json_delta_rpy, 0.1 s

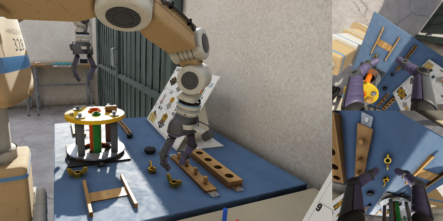R 453 -292 66, -7 21 -98, -96 -30 0, 34, tips 0 -27 146, 0 24 146. L 307 300 221, 0 0 -100, 86 50 0, 38, tips 0 28 146, 0 -27 146. Base. Camera 163 -864 367, 40 88 -24, 91 -41 3

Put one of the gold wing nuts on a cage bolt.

{"right": {"position": {"x": 0.0, "y": -0.1, "z": -1.3}, "grip": 0.28}}
